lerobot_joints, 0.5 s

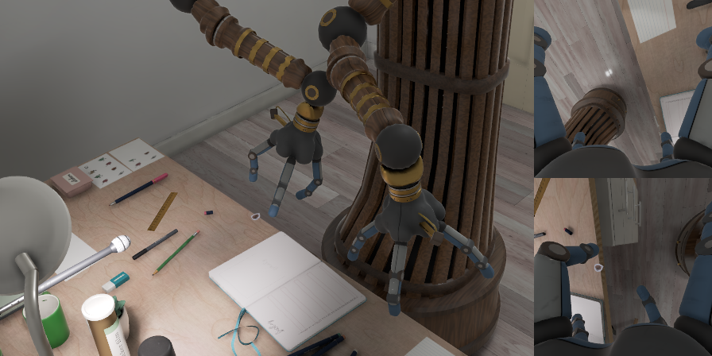R joints 24 63 -125 107 38 -88 -21, 509 -72 49, 28 -28 -92, -48 79 -39, 103, tips 0 -69 179, 146 0 157, 0 54 179, -146 0 157. L joints -47 51 100 97 -57 -80 141, 599 380 88, -4 15 -99, 96 27 0, 195, tips 0 136 159, 137 0 162, 0 -137 162, -137 0 162. Torso joints 469. Camera 1474 898 1030, -57 -59 -57, -67 73 -10
{"right_j1.pos": 24.0, "right_j2.pos": 63.3, "right_j3.pos": -125.1, "right_j4.pos": 106.5, "right_j5.pos": 38.0, "right_j6.pos": -87.9, "right_j7.pos": -21.0, "right_grip.pos": 53, "right_thumb_x.pos": 0.0, "right_thumb_y.pos": -68.6, "right_thumb_z.pos": 179.2, "right_index_x.pos": 146.0, "right_index_y.pos": 0.0, "right_index_z.pos": 157.2, "right_middle_x.pos": 0.0, "right_middle_y.pos": 54.0, "right_middle_z.pos": 179.0, "right_ring_x.pos": -146.2, "right_ring_y.pos": -0.1, "right_ring_z.pos": 157.4, "left_j1.pos": -46.7, "left_j2.pos": 51.4, "left_j3.pos": 100.5, "left_j4.pos": 97.1, "left_j5.pos": -57.1, "left_j6.pos": -80.3, "left_j7.pos": 140.9, "left_grip.pos": 100, "left_thumb_x.pos": 0.0, "left_thumb_y.pos": 136.5, "left_thumb_z.pos": 158.8, "left_index_x.pos": 137.0, "left_index_y.pos": 0.0, "left_index_z.pos": 162.2, "left_middle_x.pos": 0.0, "left_middle_y.pos": -136.9, "left_middle_z.pos": 162.2, "left_ring_x.pos": -137.0, "left_ring_y.pos": 0.0, "left_ring_z.pos": 162.2, "t1.pos": 469.5}

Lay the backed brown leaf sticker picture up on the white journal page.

{"right_j1.pos": 17.3, "right_j2.pos": 66.2, "right_j3.pos": -133.5, "right_j4.pos": 106.8, "right_j5.pos": 27.5, "right_j6.pos": -89.4, "right_j7.pos": -23.2, "right_grip.pos": 29, "right_thumb_x.pos": 0.0, "right_thumb_y.pos": -43.7, "right_thumb_z.pos": 179.3, "right_index_x.pos": 145.1, "right_index_y.pos": 0.0, "right_index_z.pos": 157.8, "right_middle_x.pos": 0.0, "right_middle_y.pos": 30.3, "right_middle_z.pos": 179.1, "right_ring_x.pos": -145.5, "right_ring_y.pos": -0.1, "right_ring_z.pos": 157.6, "left_j1.pos": -46.7, "left_j2.pos": 51.4, "left_j3.pos": 100.5, "left_j4.pos": 97.1, "left_j5.pos": -57.1, "left_j6.pos": -80.3, "left_j7.pos": 140.9, "left_grip.pos": 100, "left_thumb_x.pos": 0.0, "left_thumb_y.pos": 137.2, "left_thumb_z.pos": 158.8, "left_index_x.pos": 138.0, "left_index_y.pos": 0.0, "left_index_z.pos": 161.3, "left_middle_x.pos": 0.0, "left_middle_y.pos": -138.0, "left_middle_z.pos": 161.3, "left_ring_x.pos": -138.0, "left_ring_y.pos": 0.0, "left_ring_z.pos": 161.3, "t1.pos": 469.7}
